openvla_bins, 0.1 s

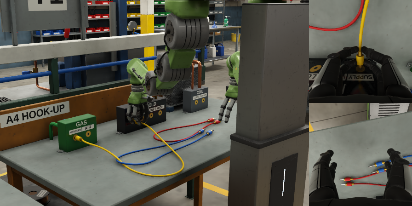R 368 60 1845, 0 97 25, -79 15 -60, 126, tips 18 -74 147, 18 74 147, -18 74 147, -18 -74 147. L -75 88 1875, 1 97 24, -70 18 -69, 3, tips 19 8 145, 18 -11 145, -18 -14 145, -18 13 145. Base. Camera 609, 0 -97 -25

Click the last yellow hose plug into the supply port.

128 128 128 128 128 128 255 128 128 128 128 128 128 128 128 128 128 128 128 126 127 130 128 128 128 0 128 126 126 128 130 125 128 130 125 128 126 125 128 128 128
